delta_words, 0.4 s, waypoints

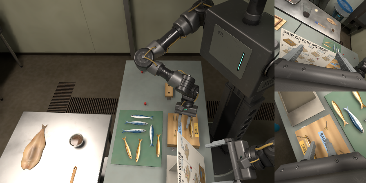R 161 1085 642, -15 88 -45, -94 1 33, 34. L 188 749 289, -75 64 14, -3 -25 97, 110. Base. Camera 1164, -6 77 64, 100 8 0

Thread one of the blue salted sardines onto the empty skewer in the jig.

R left 99 down 5 away 41 cw 31 L up 1 B501500500
